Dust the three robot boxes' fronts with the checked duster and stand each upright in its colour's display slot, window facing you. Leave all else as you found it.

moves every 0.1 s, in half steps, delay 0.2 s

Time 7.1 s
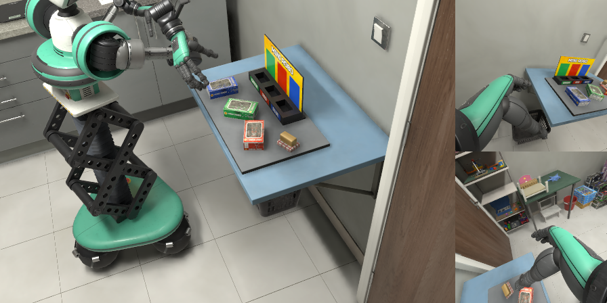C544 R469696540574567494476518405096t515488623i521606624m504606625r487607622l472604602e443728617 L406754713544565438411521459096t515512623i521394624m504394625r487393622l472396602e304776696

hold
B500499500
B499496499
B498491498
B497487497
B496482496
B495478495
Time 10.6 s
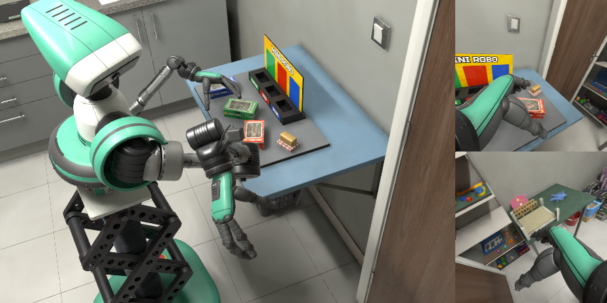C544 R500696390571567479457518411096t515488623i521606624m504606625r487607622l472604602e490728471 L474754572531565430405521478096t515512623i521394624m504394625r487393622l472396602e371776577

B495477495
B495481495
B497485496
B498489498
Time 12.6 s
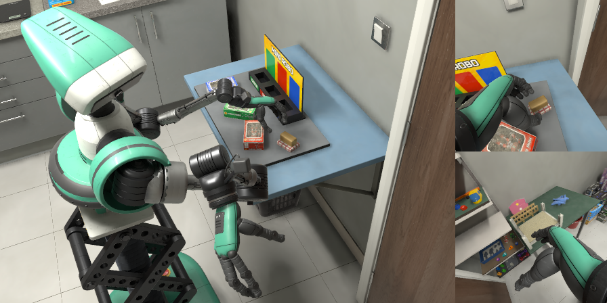C544 R502695371571567477455518413096t515488623i521606624m504606625r487607622l472604602e494728452 L520769556536590473420515442049t515483624i521420625m504418625r488418622l473415609e406766567

L514522501t500503500e511486511
L502512502502498500500e499496508
L498504502500498500500
hold
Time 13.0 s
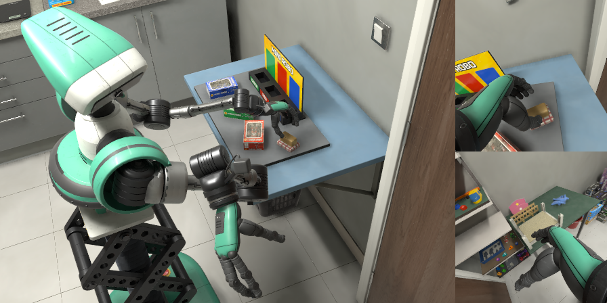C544 R502696371571567477455518413096t515488623i521606624m504606625r487607622l472604602e494728452 L528775557534593487427518434053t515487624i521419626m504418625r488418622l473416609e415759570

hold
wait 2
L500512502t500495500i500505500m500505500r500505500l500504500
L502524504
L504538502500500502500t500495500i500505500m500505500r500505500l500504500
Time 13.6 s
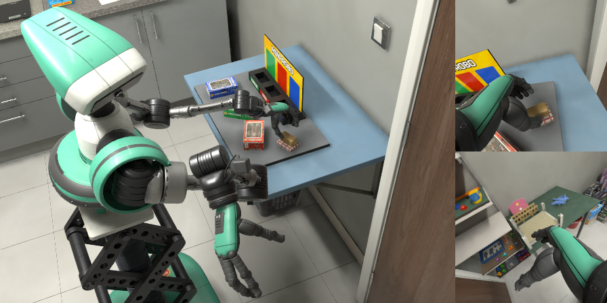C544 R502696371571567477455518413096t515488623i521606624m504606625r487607622l472604602e494728452 L528775557534593487427518434054t515487624i521419626m504418625r488418622l473416609e415759570

L506542500t500496500i500505500m500505500r500505500l500504500
L504534498t500496500l500504500
L502520498m500501500l500504500
L500508498t501489498i500507499m500503499
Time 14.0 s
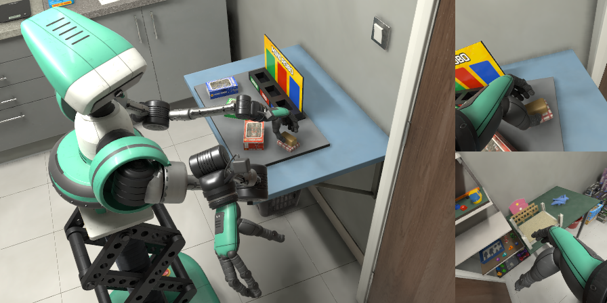C544 R502695371571567477455518413096t515488623i521606624m504606625r487607622l472604602e494728452 L529782557533593487427517434043t515482624i521425626m504425625r488424622l473421609e414760569

Lt500499500i500501500m500501500
Li500499500
hold
Lt500499500i500503500m500503500r500503500l500502500
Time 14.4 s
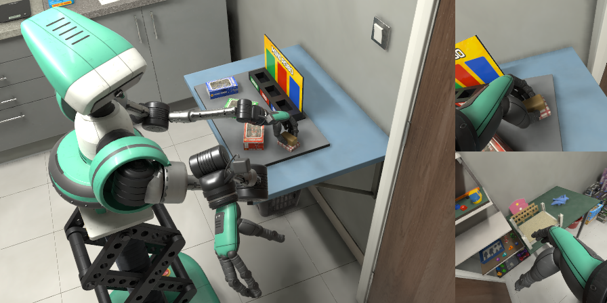C544 R502695371571567477455518413096t515488623i521606624m504606625r487607622l472604602e494728452 L529785557534593487427517434031t516475623i521431625m504428625r488426622l473425609e413761568

Lt500496500i500505500m500505500r500505500l500504500
Li500505500m500505500r500505500l500504500
Lt500496500i500505500m500505500r500505500l500504500
Lt500497500i500506500m500505500r500505500l500505500
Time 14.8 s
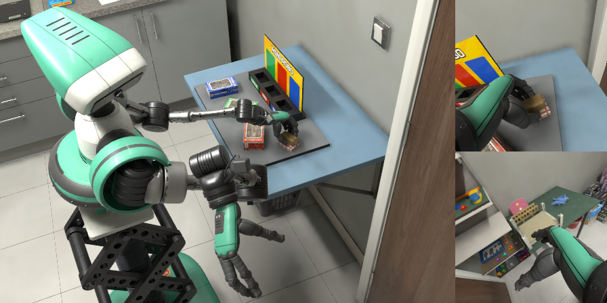C544 R502695371571567477455518413096t515488623i521606624m504606625r487607622l472604602e494728452 L529785557534593487427517434031t515477624i521431626m504430625r488429622l473427609e413761568

Lt500501500i500501500m500505500r500505500l500505500
Lt500496499i500504499m500501499r500507500l500507500
Lt501484496i500508497m500502498r500505500l500506500
Lt502473492i499513496m500504498r500503499
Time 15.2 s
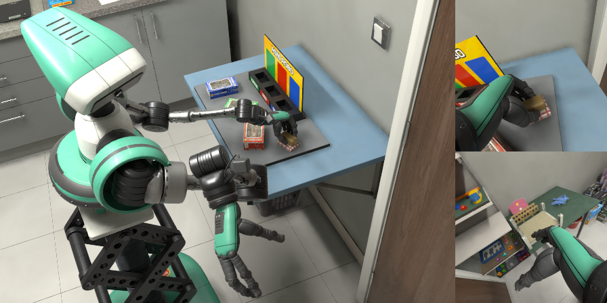C544 R502695371571567477455518413096t515488623i521606624m504606625r487607622l472604602e494728452 L529785557534593487427517434026t515475624i521434626m504435626r488435622l472432609e413761568

Lt503471490i499514495m500506498r500505498
L500498500i499516495m500507498
L500488500t502474491i500517495l500501500
L500470500t501475491r501504499
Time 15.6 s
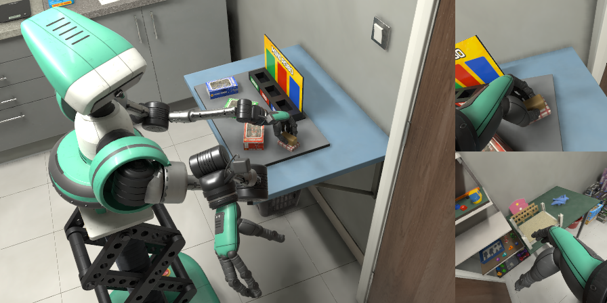C544 R502696371571567477455518413096t515488623i521606624m504606625r487607622l472604602e494728452 L529785557534593487427517434022t516472624i521435625m504436625r487438622l472438609e413761568

L498436502500498500500e515478517
L488410505498494502500e516472525
L450424521498492502500e486488535
L413458536498492502500e445512544
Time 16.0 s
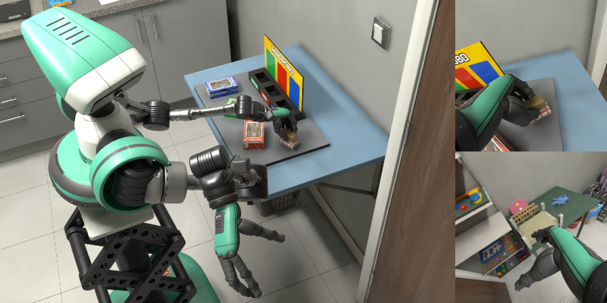C544 R502695371571567477455518413096t515488623i521606624m504606625r487607622l472604602e494728452 L529779557534593487427517433020t516471624i521436626m504437625r488439622l472439609e415759570

L393488547498494502500
L395504547498494504500
L422520533t500474490
L455530517500498502500
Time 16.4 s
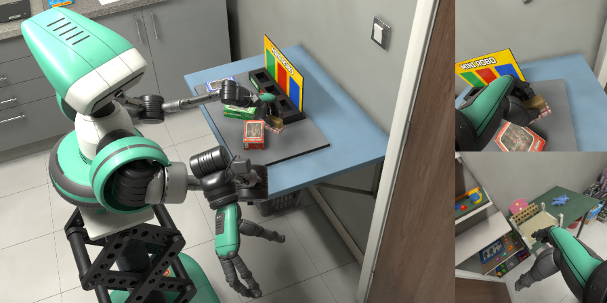C544 R502696371571567477455518413096t515488623i521606624m504606625r487607622l472604602e494728452 L514768563534593488431516429020t516472624i521436626m504437625r488439622l472439609e406760578

L481526507500498502500
L494516504
hold
hold
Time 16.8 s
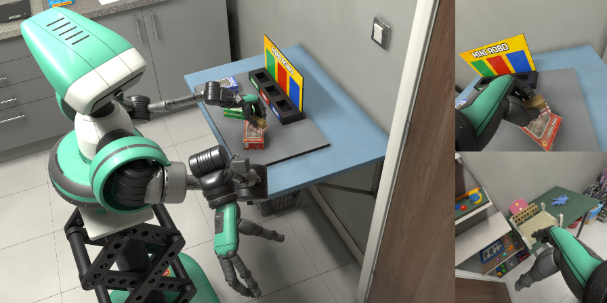C544 R501695371571567477455518413096t515488623i521606624m504606625r487607622l472604602e494728452 L503773568533594488433514427020t516471624i521436626m504437625r488439622l472439609e395762581

L500500500
hold
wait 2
L498502500
L498504500
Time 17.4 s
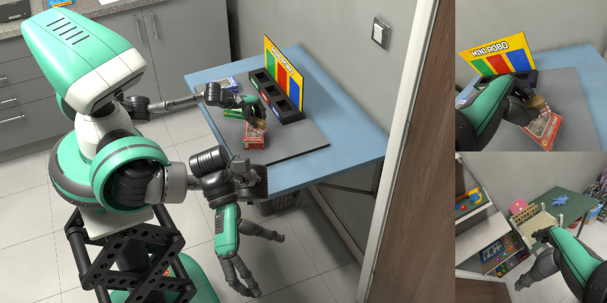C544 R502696371571567477455518413096t515488623i521606624m504606625r487607622l472604602e494728452 L503774568532594488433514427020t516471624i521436626m504437625r488439622l472439609e394763581

L498504500
L498502500
L497500492
L496500476
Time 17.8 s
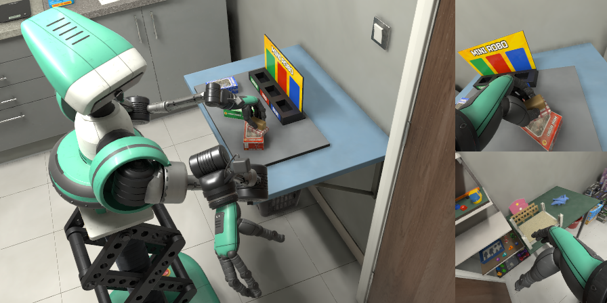C544 R502695371571567477455518413096t515488623i521606624m504606625r487607622l472604602e494728452 L503774568533594488433514427020t516471624i521436626m504437625r488439622l472439609e394763581

L493500457
L488500443
L479500450t499474490r500505498
L474498472
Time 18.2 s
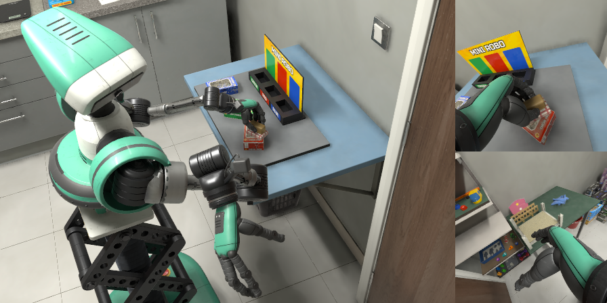C544 R502695371571567477455518413096t515488623i521606624m504606625r487607622l472604602e494728452 L502775562533594488433514427020t516471624i521436626m504437625r488439622l472439609e394764579

L475500510
L483500545
L491500568
L501500576
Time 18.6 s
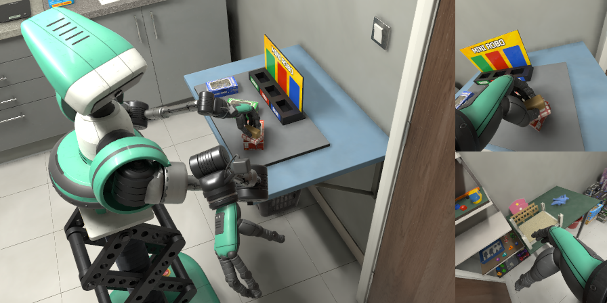C544 R502696371571567477455518413096t515488623i521606624m504606625r487607622l472604602e494728452 L497775559533594488433514427020t515471624i521436626m504437625r487439622l472439609e392766578

L509500577
L513500573
L518500553
L526500526
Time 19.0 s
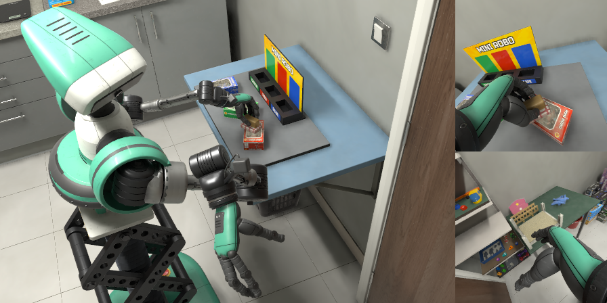C544 R502695371571567477455518413096t515488623i521606624m504606625r487607622l472604602e494728452 L497775574532594487433514427020t515471624i521436626m504437625r487439622l472439609e387763583

L525500490
L517500455
L508500438
L502500440
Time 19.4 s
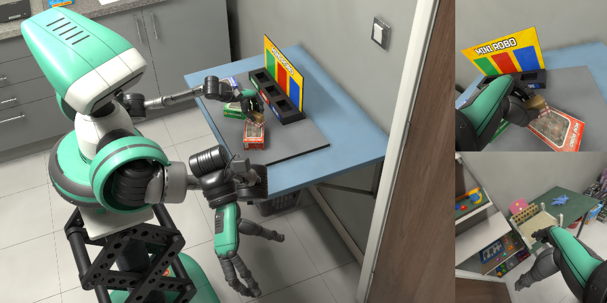C544 R502695371571567477455518413096t515488623i521606624m504606625r487607622l472604602e494728452 L502775578532594487433514427020t515471624i521436626m504437625r487439622l472439609e390762584

L499500456
Li499516494m501505498
L498500496
hold
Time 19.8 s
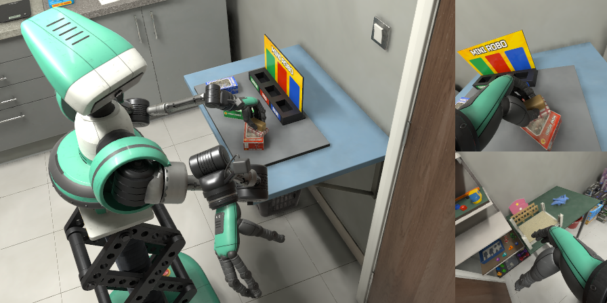C544 R502696371571567477455518413096t515488623i521606624m504606625r487607622l472604602e494728452 L503775567533594488433514427020t515471624i521436626m504437625r487439621l472439609e394764579

hold
L500488500
L495478508500498500500
L483470539500488500500
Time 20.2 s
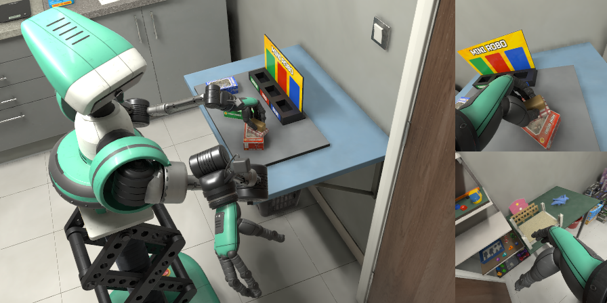C544 R502695371571567477455518413096t515488623i521606624m504606625r487607622l472604602e494728452 L502775567532594488433514427020t515472624i521437625m505437625r487439621l472439609e394764579

L469472574500478500500m500504499r501505498
L459480601500470500500
L454492613500468500500e456488529
L454500613500468500500e454488529
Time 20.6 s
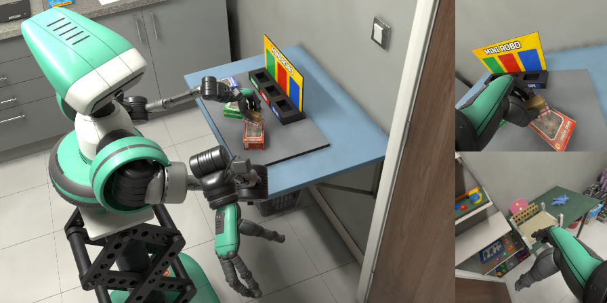C544 R502696371571567477455518413096t515488623i521606624m504606625r487607622l472604602e494728452 L498769577534594491441514421020t515472624i521437625m505437625r487439621l472439609e392763581

L457506603500472500500
L469516574500478500500
L481524543500486500500
L493522518502492500500
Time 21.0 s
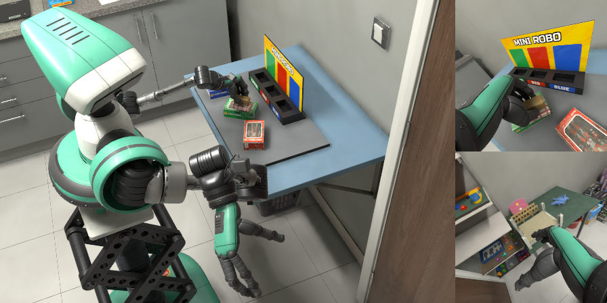C544 R502695371571567477455518413096t515488623i521606624m504606625r487607622l472604602e494728452 L489770600535594498459514410020t515472624i521437625m505437625r488438621l472439609e383761587

L498514506
L500506500
hold
hold
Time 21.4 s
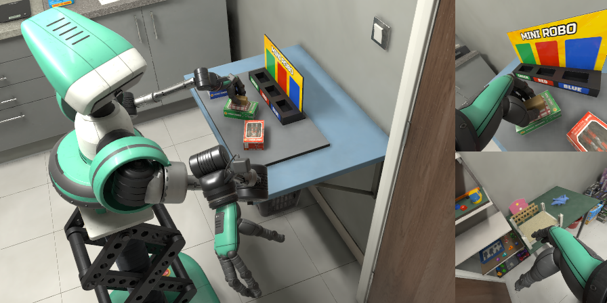C544 R502695371571567477455518413096t515488623i521606624m504606625r487607622l472604602e494728452 L487774603535594501464514408020t515472624i521437625m505437625r488438621l472439609e380761586

hold
L500500500
L500502500
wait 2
L508498497
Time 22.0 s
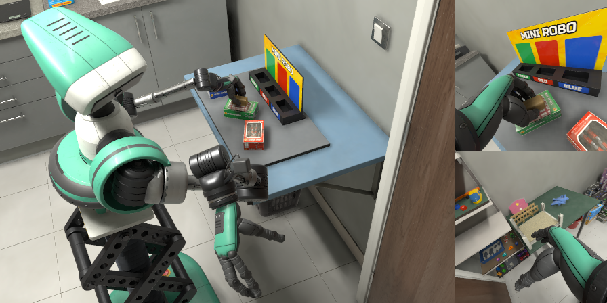C544 R502695371571567477455518413096t515488623i521606624m504606625r487607622l472604602e494728452 L487775603535594501464514408020t515472624i521437625m505437625r488438621l472439609e380761586

L522500494t501473491i499515495
L541500491500500502500
L557500492
L554498500
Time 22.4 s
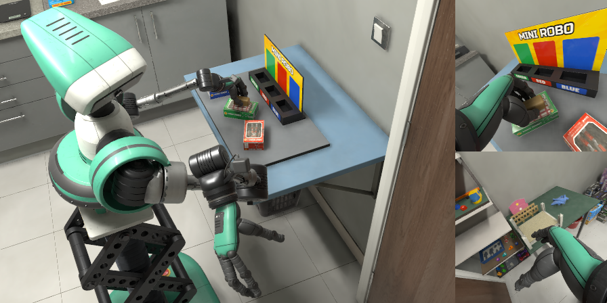C544 R501695371571567477455518413096t515488623i521606624m504606625r487607622l472604602e494728452 L490775603535594501464514408020t515472624i521437625m505437625r488438621l472439609e382762586

L533500514
L500500528
L467500536
L441500536
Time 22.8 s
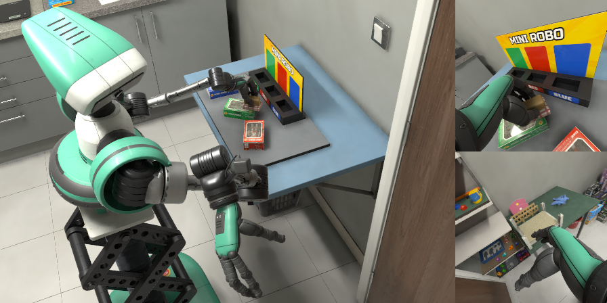C544 R502696371571567477455518413096t515488623i521606624m504606625r487607622l472604602e494728452 L499775604534594500463514408020t515472624i521437625m505437625r488438621l472439609e392761584

L430498531
L426500523
L429500515t502473490
L444500500
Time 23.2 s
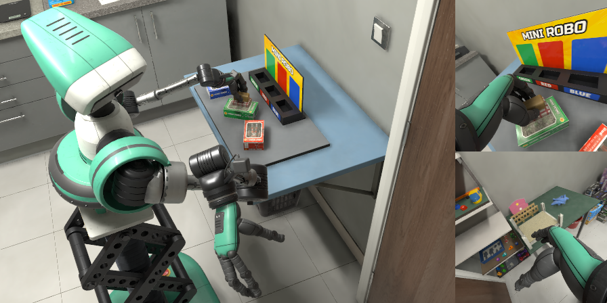C544 R502695371571567477455518413096t515488623i521606624m504606625r487607622l472604602e494728452 L489775610534594501464514408020t515472624i521437625m505437625r488438621l472439609e382761587

L467500482498500500500
L498500470
L531502464
L550502467
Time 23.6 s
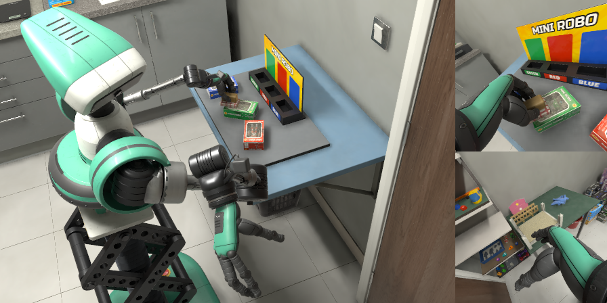C544 R501695371571567477455518413096t515488623i521606624m504606625r487607622l472604602e494728452 L477775609535594500464514408020t515472624i521437625m505437625r488438621l472439609e370760588

L554500474
L539500483
L519500491
hold
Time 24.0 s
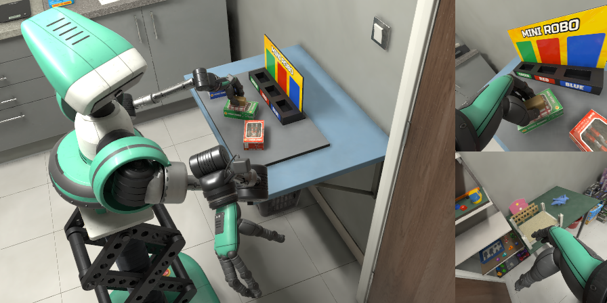C544 R502696371571567477455518413096t515488623i521606624m504606625r487607622l472604602e494728452 L487775603535594500464513408020t515472624i521437625m505437625r488439621l472439609e379762585

hold
hold
L500490502
L498480506500498500500
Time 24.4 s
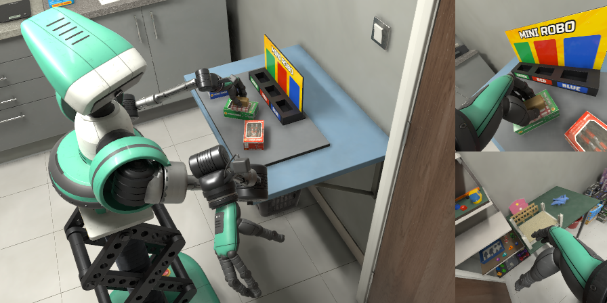C544 R501695371571567477455518413096t515488623i521606624m504606625r487607622l472604602e494728452 L488775603535594500464513408020t515472624i521437625m505437625r488439621l472439609e382763585

L486470531500492500500
L474470558500484500500
L462478582500478500500
L458492593500474500500
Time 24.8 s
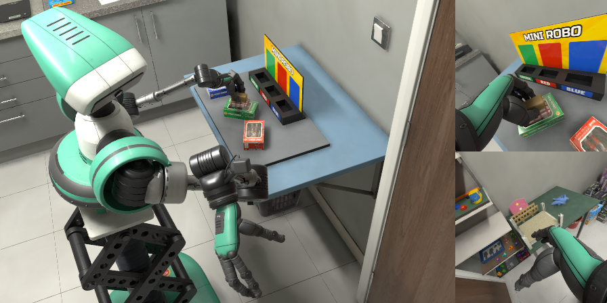C544 R502696371571567477455518413096t515488623i521606624m504606625r487607622l472604602e494728452 L486771607535594501467513407020t515472624i521437625m505437625r488439621l472439609e382762586

L455498599502474500500e475484518
L455500599502474500500e477484518
L458502593500476500500e481486515
L463508580500478500500
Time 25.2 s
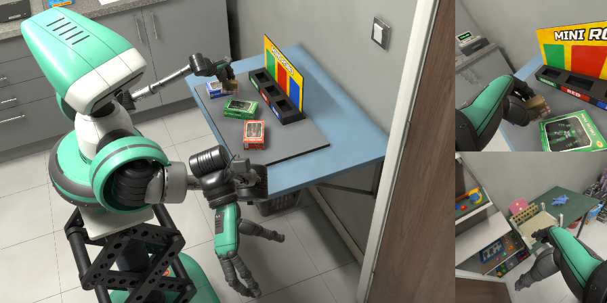C544 R502695371571567477455518413096t515488623i521606624m504606625r487607622l472604602e494728452 L477769627534594508484514402020t515472624i521437625m505437625r488439621l472439609e378759589

L474516554502484500500
L486524529502490500500
L495520512
L500512502
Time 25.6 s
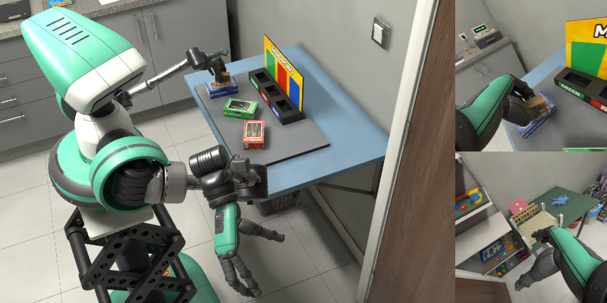C544 R502695371571567477455518413096t515488623i521606624m504606625r487607622l472604602e494728452 L470772641532594512497514401020t515472624i521437625m505437625r488439621l472439609e375757591

hold
hold
hold
L498500498
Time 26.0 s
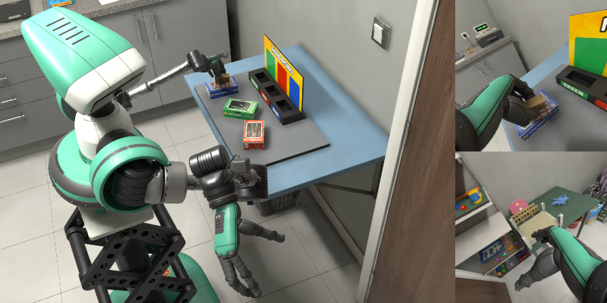C544 R502695371571567477455518413096t515488623i521606624m504606625r487607622l472604602e494728452 L470774642532594513499514401020t515472624i521437625m505437625r488439621l472439609e375758590

L498502498
hold
hold
L508500503
L524500508
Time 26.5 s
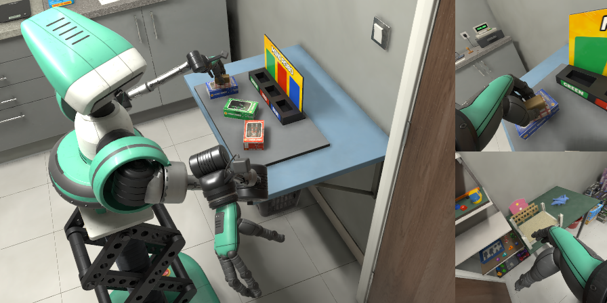C544 R502695371571567477455518413096t515488623i521606624m504606625r487607622l472604602e494728452 L470775642532594513499514401020t515472624i521437625m505437625r488439621l472439609e374758590

L539500515
L553500524
L544500531
L520500531500500500500
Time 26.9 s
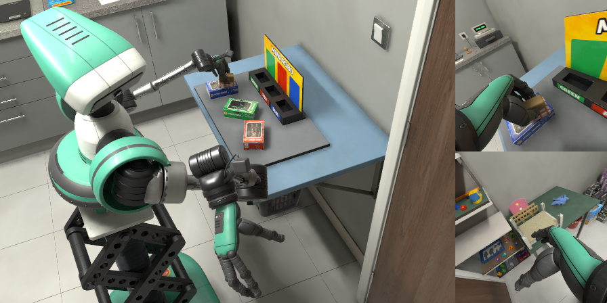C544 R501695371571567477455518413096t515488623i521606624m504606625r487607622l472604602e494728452 L475775644532594513499514401020t515472624i521437625m505437625r488439621l472439609e379758590

L482500525
L451500511
L432500497
L425500485
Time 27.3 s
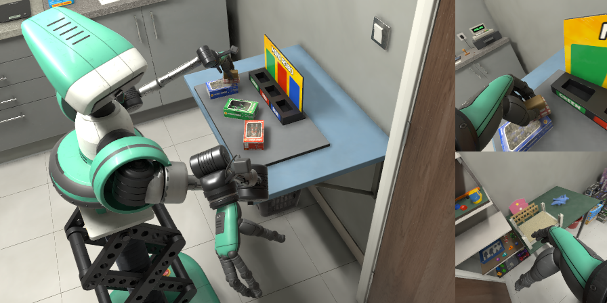C544 R502696371571567477455518413096t515488623i521606624m504606625r487607622l472604602e494728452 L477775650532594513498514401020t515472624i521437625m505437625r488439621l472439609e384756591

L427500477
L434500471
L452500469
L480500467
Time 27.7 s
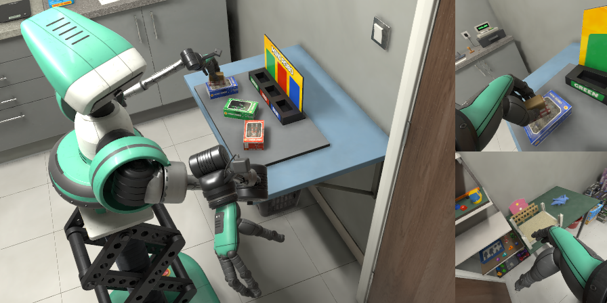C544 R501695371571567477455518413096t515488623i521606624m504606625r487607622l472604602e494728452 L462775646532594513499515401020t515472624i521437625m505437625r488439621l472439609e369757590

L516502475
L547502489
L562502500
L560502508
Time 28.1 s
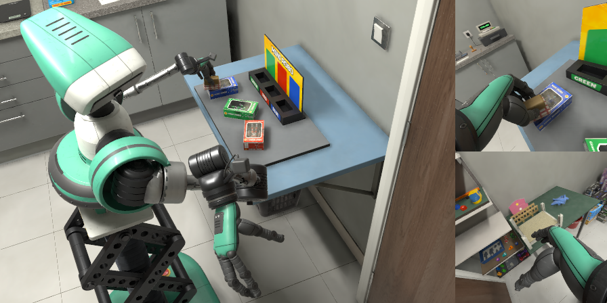C544 R501695371571567477455518413096t515488623i521606624m504606625r487607622l472604602e494728452 L460775640532594513499514401020t515472624i521437625m505437625r488439621l472439609e364759588

L541502509
L520502505
hold
hold
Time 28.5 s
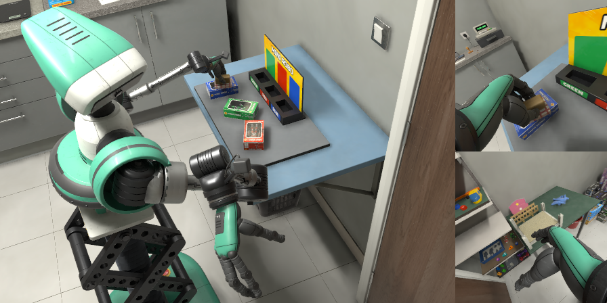C544 R502696371571567477455518413096t515488623i521606624m504606625r487607622l472604602e494728452 L471775642532594513499514401020t515472624i521437625m505437625r488439621l472439609e375759589

hold
L500490498
L503482492500502500500
L518472467500508500500
L534472438500516500500
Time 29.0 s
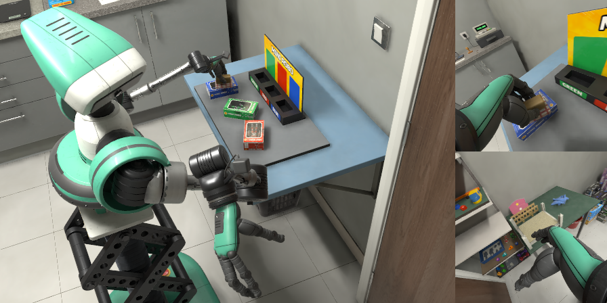C544 R502696371571567477455518413096t515488623i521606624m504606625r487607622l472604602e494728452 L471775642532594513499514401020t515472624i521437625m505437625r488439621l472439609e376759589

L548480413500522500500
L555492401500526500500
L559498398498526500500t501473489m500503499r501504499e531508486
L559500396498526500500
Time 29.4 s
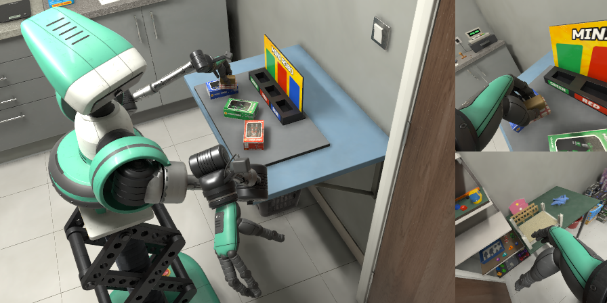C544 R501695371571567477455518413096t515488623i521606624m504606625r487607622l472604602e494728452 L477770631533594510489514402020t515472624i521437625m505437625r488439621l472439609e380760588

L557498398500526500500
L557498398500526500500
L557496398500526498500
L557498398498526500500e544504477
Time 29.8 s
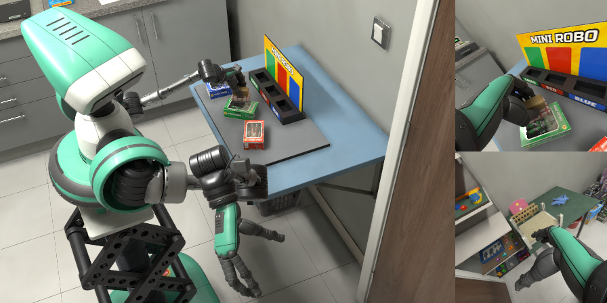C544 R502695371571567477455518413096t515488623i521606624m504606625r487607622l472604602e494728452 L490770609534594503471514405020t515471624i521436626m504437625r488438622l472439609e387762585

L557500398498526500500e546500477
L559500400500526500500e548500473
L561498398500526498500e550498469
L563498400500526498500
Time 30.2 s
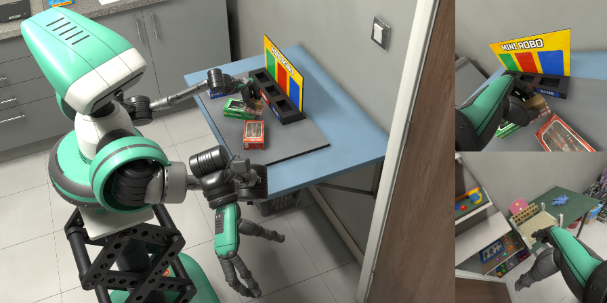C544 R502695371571567477455518413096t515488623i521606624m504606625r487607622l472604602e494728452 L502770588534594496454513412020t515471624i521436626m504436625r488438622l472439609e397763579

L569496406500526500500
L576500417500526500500
L575522435498526500500e549476483
L563548456498524498500e532476502
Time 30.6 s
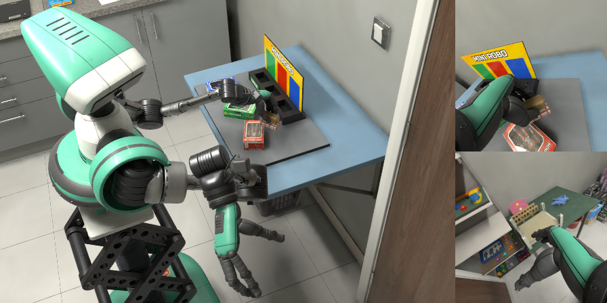C544 R502695371571567477455518413096t515488623i521606624m504606625r487607622l472604602e494728452 L516770567533594490438514423020t515471624i521436626m504436625r488438622l472439609e409761573

L537562482498520498500e507492509
L512560497498514498500e490506505
L500548504500508500500
L498530502500504500500
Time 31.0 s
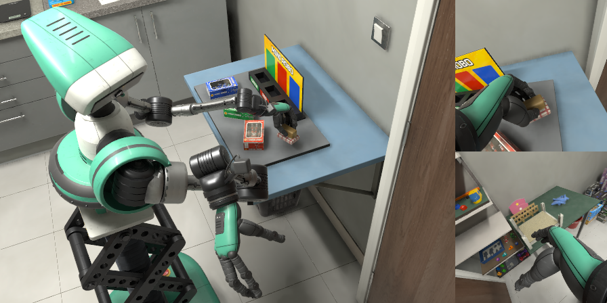C544 R502696371571567477455518413096t515488623i521606624m504606625r487607622l472604602e494728452 L529778556531594484426513434020t515471624i521436626m504436625r488438622l472439609e416758571

L498518500
hold
L500502502
L500502502
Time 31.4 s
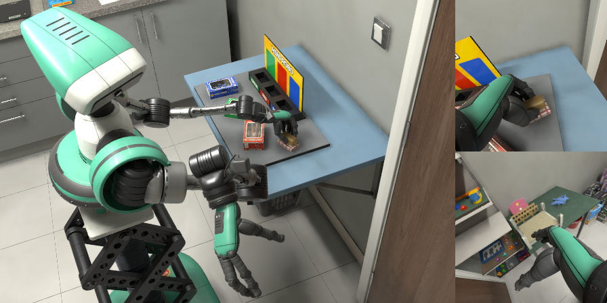C544 R502695371571567477455518413096t515488623i521606624m504606625r487607622l472604602e494728452 L529785557530594483423513437020t515471624i521436626m504436625r488438622l472439609e414759571

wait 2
L500490500
L498474500
L496436502500496498500
L485412507500492498500
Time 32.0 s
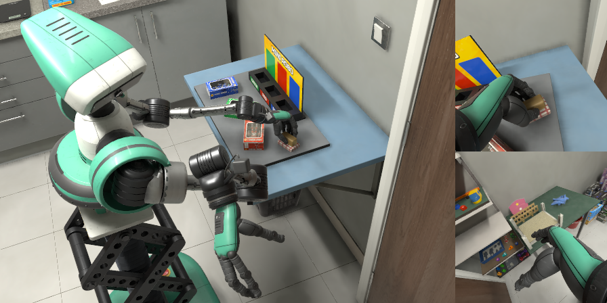C544 R502696371571567477455518413096t515488623i521606624m504606625r487607622l472604602e494728452 L529785557530594483423513437020t515471624i521436626m504436625r488438622l472439609e414759571

L450424521500488500500
L411462536500488502500
L391492547500488500500e415522548
L395506547500490500500
